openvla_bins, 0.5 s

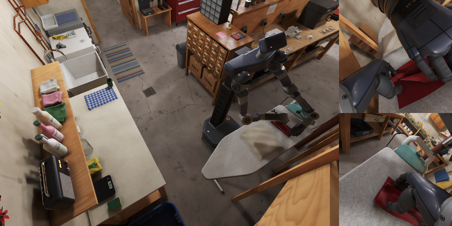R 1040 88 1609, 4 56 83, 84 -47 28, 50, tips 15 13 124, 21 78 125, 4 79 125, -13 79 122, -27 81 109. L 1103 186 1541, 1 58 82, 84 -45 31, 18, tips 15 -24 124, 15 -72 125, 7 -44 74, -10 -40 66, -21 -39 59. Base. Camera 1467, -4 -56 -83

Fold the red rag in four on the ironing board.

130 126 128 128 128 128 174 129 127 128 128 131 128 128 130 127 128 128 128 128 128 128 131 127 129 128 128 128 74 128 125 128 128 129 128 128 128 128 128 128 128 128 128 128 128 128 128
